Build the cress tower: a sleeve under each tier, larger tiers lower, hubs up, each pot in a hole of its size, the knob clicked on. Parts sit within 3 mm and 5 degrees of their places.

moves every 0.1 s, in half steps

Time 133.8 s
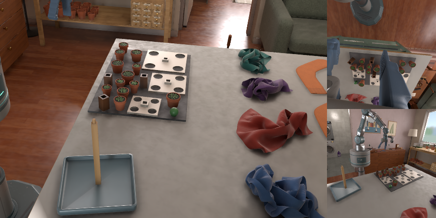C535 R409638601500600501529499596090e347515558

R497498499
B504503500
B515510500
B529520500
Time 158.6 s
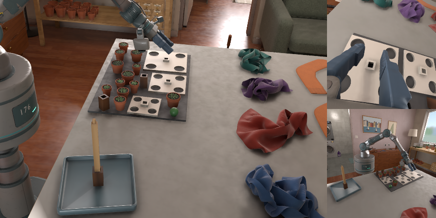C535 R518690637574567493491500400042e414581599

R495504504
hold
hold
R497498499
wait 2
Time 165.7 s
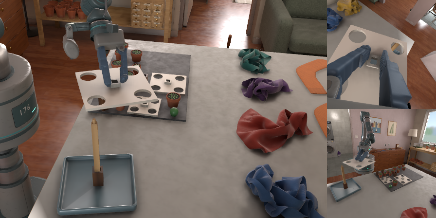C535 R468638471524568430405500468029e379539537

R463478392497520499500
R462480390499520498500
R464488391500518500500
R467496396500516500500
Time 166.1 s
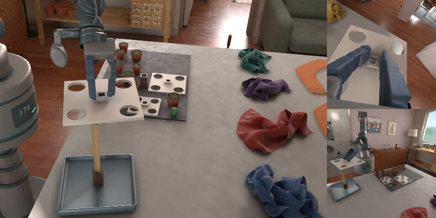C535 R461634446513568428402500482029e380540530

R473510420498514501500
R482518447497510499500
R491514476
hold
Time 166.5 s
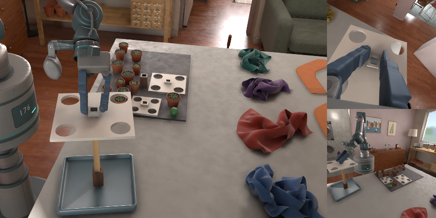C535 R458638436509567426401500488029e383542524

hold
hold
hold
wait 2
R499498507
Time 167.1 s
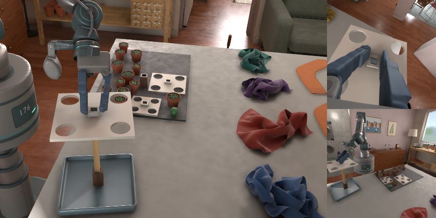C535 R458638436509567426401500488029e383543524

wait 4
R499496503
hold
hold
hold
R497504504500502500500
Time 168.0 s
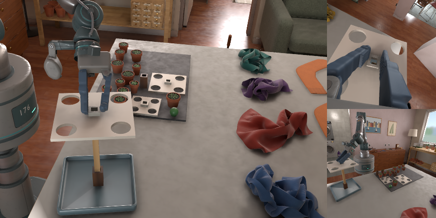C535 R458638437509567426401500488029e383543524

R495512503
R496522502500502500500
R497526504
R497524504
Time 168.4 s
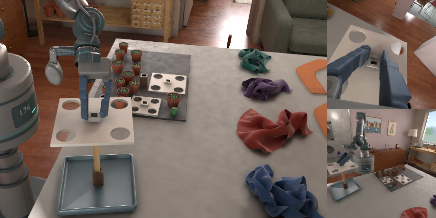C535 R458642436508567426401500489029e386544523

R497520504
R497518504
R499516503
R501510502
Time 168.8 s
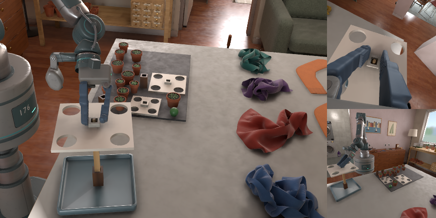C535 R457647436508567426401500489029e388545522

hold
hold
hold
R499514503
R499534503
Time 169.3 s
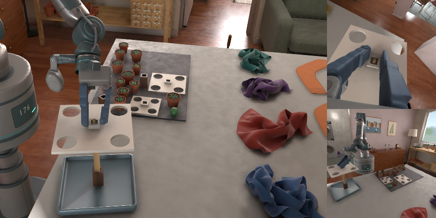C535 R457648437508567426401500489029e388546522

R499564503
R499580503
R499594503
R499596503
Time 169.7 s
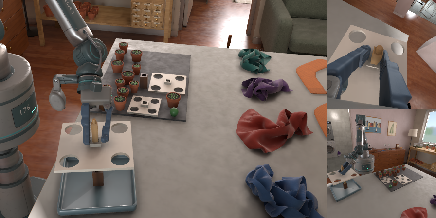C535 R457664436508567426401500489029e396552517

R499594503
R499590503
R497572504
R498552505
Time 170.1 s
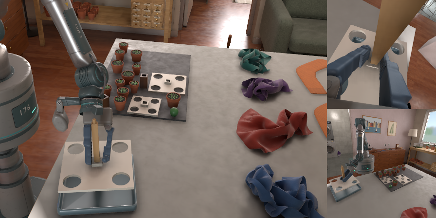C535 R457684436508567426401500489029e406561511

R498532505
R499520503
R499508503
hold
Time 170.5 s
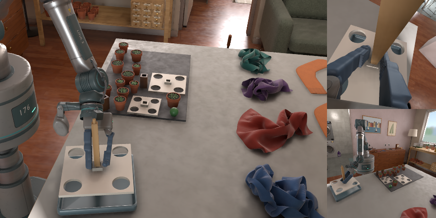C535 R457687437508567426401500490029e409564510

hold
R499506503500500500513
hold
hold
hold
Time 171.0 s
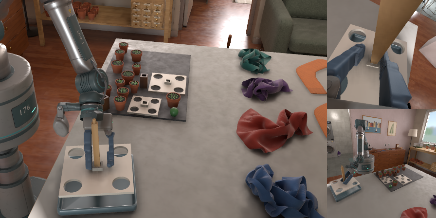C535 R457688437508567426401500489042e409564510

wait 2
R496492511
R492478526
R481456549502502499500
R462440569507508501500
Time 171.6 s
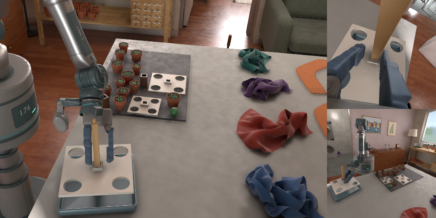C535 R456684441508567426401500490042e406560513

R455442583514514502500
R466460593517520503500
R492480601519522502524
R524496608521524501500
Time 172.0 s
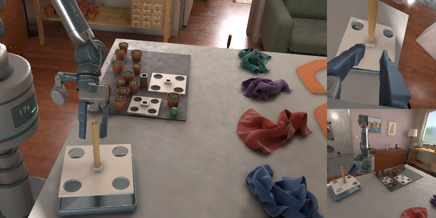C535 R450676456500573432400500499042e400551524

R546502609522524501500
R558508610525526502500
R562508608524526500500
R563510607525526497500
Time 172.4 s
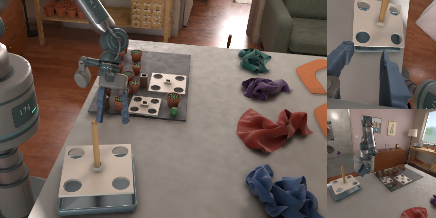C535 R461677480488583446402498518066e405554531

R565510606524528495500
R567510606526528494500
R571512604526528494500
R571512604527526492500
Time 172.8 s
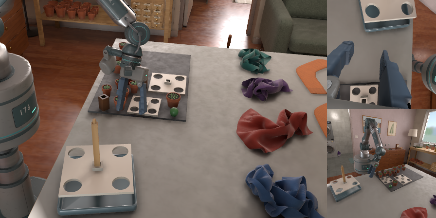C535 R474679501482591463407497536066e413560536

R571512604524526491500
R571510604524528489500
R572512603524528489500
R572512603523526487500
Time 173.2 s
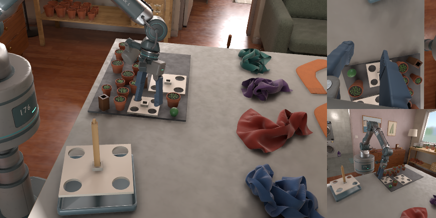C535 R487681519482596478414495550066e421567541

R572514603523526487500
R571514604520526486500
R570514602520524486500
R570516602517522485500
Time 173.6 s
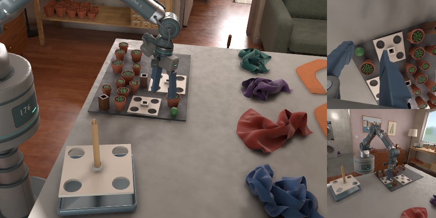C535 R501684539487599494423494564066e427574546

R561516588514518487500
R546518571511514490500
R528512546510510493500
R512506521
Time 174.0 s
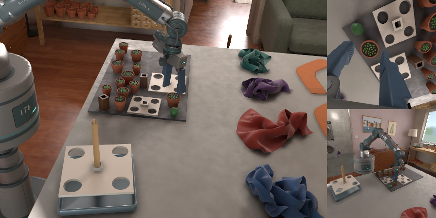C535 R512688556494600503431493572066e432581550

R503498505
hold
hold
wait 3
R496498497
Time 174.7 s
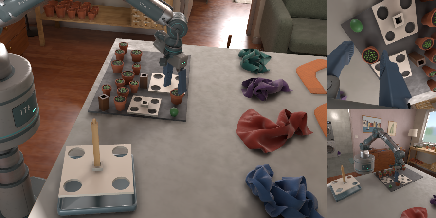C535 R514688558495600505432493573066e432581550

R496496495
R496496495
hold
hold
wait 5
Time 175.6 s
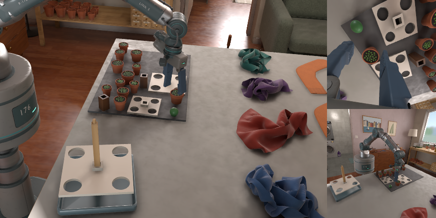C535 R513688557495600505432493573066e431581550

R507504510
R515510522
R520516528
R519514526499500498500
